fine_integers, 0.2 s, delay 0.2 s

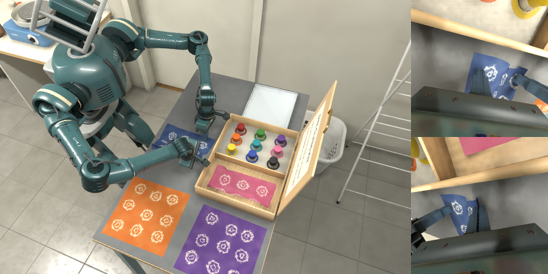R 482 -60 18, -1 43 -90, 2 -90 -43, 2. L 480 48 15, 0 -21 -98, 2 -98 21, 0. Base. Camera 845 -687 1091, -27 55 -79, 92 39 -5
48225,-6047,1763,-26965,-274,69,199,48049,4812,1460,29271,259,11,0,0,0,0

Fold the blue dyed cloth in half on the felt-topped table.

48335,-6950,1734,-26961,-269,87,456,47976,4753,661,29257,260,-74,0,1,0,0
